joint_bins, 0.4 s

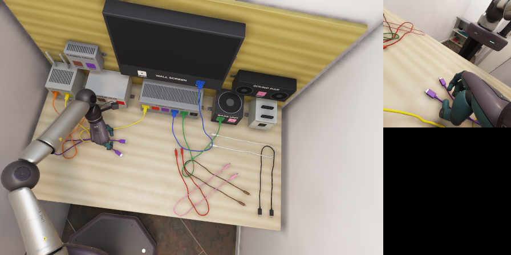R joints -31 80 -60 52 37 102 160, 586 7 37, 5 -24 -97, -98 -18 -1, 12, tips 17 28 106, 18 65 108, 6 44 74, -10 40 66, -21 39 59. Torso joints 621. Base. Camera 310 -265 1158, 33 -6 -94, 12 -99 11

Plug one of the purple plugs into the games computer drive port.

129 129 128 126 128 130 129 30 128 128 128 128 128 128 128 128 128 128 128 128 128 128 128 128 128 128 128
